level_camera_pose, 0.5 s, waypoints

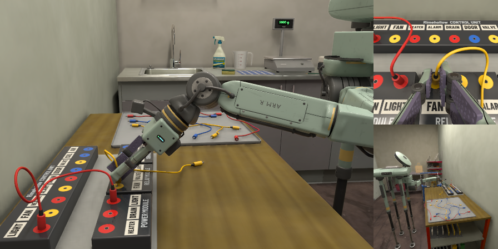R -141 278 641, -73 68 -6, -9 0 100, 11. Base. Camera 357, 0 27 96, 100 0 0
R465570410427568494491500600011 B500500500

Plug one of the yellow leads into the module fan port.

R464569410430571494491500600003
